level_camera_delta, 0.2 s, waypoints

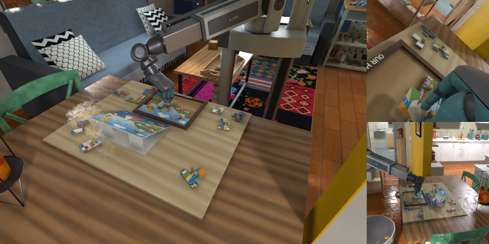R -75 534 823, 0 100 -1, 89 0 -46, 0, tips 15 40 122, 19 63 122, 6 37 87, -9 31 78, -19 32 70. Base. Camera 596, 0 63 78, 100 0 0

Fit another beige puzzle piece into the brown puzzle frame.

R500503500500500500501t501505498i500496499m500500500r500500500l500500500 B501500500
